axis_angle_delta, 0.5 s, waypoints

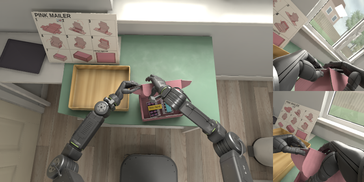R 555 46 948, -1 42 -91, 99 12 4, 77, tips 13 -10 103, 18 79 105, 3 79 105, -10 79 102, -24 81 90. L 559 98 954, 13 -99 -6, -99 -14 5, 0, tips 11 -32 104, 18 -41 105, 3 -42 104, -11 -41 104, -23 -42 91. Base. Camera 277 93 1829, 28 1 -96, 3 -100 0

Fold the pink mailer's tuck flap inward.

right position: -1.4 -0.5 1.2; rotation: 0.00 -1.00 0.02 1.9; gripper: 7.6; thumb: 0.0 0.4 0.0; index: 0.0 0.3 0.0; middle: 0.0 0.4 0.0; ring: 0.0 0.4 0.0; little: 0.0 0.3 -0.1
left position: 0.0 0.0 0.0; rotation: -0.77 0.24 -0.59 0.1; thumb: 0.1 -3.7 -2.3; index: -0.4 2.9 -2.0; middle: 0.1 0.5 -0.3; ring: 0.2 0.7 -0.3; little: 0.0 0.0 0.0
base: 0.0 0.0 0.0
